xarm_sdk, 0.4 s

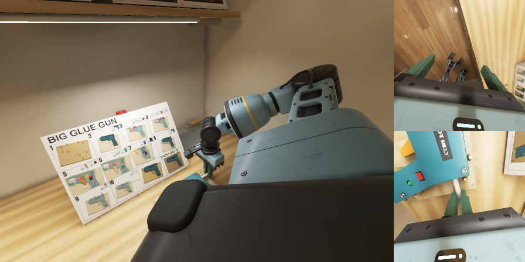R 258 -534 36, 0 0 -100, 85 -52 0, 10. L 456 252 330, 0 0 -100, 41 -91 0, 110. Base. Head -70 34. Camera 146 -84 544, 28 -78 -55, -94 -34 0
right.set_servo_cartesian([258.4, -533.8, 35.5, -180.0, 0.3, 58.4])
right.set_gripper_position(75)
left.set_servo_cartesian([456.0, 252.2, 329.7, 179.8, 0.1, 24.2])
left.set_gripper_position(850)
base.move(0.0, 0.0, 0.0)
head.move(-70.3, 33.5)

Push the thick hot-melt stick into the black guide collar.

right.set_servo_cartesian([263.7, -524.4, 35.5, -180.0, 0.2, 58.5])
right.set_gripper_position(52)
base.move(0.0, -0.1, 0.0)
head.move(-70.2, 33.5)
